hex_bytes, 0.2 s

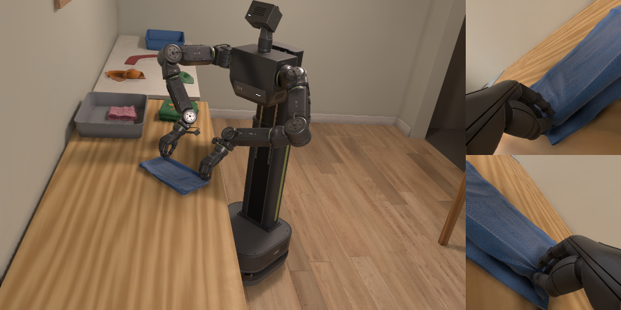R -205 935 1763, -14 98 -16, -65 -21 -73, 1, tips 15 37 102, 19 52 106, 3 51 105, -11 44 102, -23 46 92. L -30 936 1609, -14 98 -15, 66 21 72, 0, tips 14 -39 102, 23 -47 106, 3 -49 105, -10 -43 102, -23 -44 92. Base. Camera 964, 4 46 89, 100 -10 0

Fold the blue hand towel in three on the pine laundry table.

7FC7E27F9800800800FFF7D86CD88D8088B48407FF86C8267FF8528027FF84D8007FC8167FA800800800FFF7DD9568988137528427F578882F7F37A18007FF7B3800800800800
